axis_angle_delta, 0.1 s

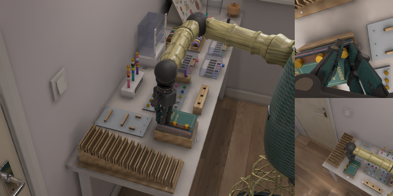R 596 23 123, 0 0 -100, 79 -61 0, 13. Base. Camera 425 1061 1091, 17 -75 -64, -97 -23 1

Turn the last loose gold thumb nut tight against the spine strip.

position: 0.0 0.0 -0.2; rotation: 0.00 0.01 -1.00 26.0; gripper: 0.0
base: 0.0 0.0 0.0
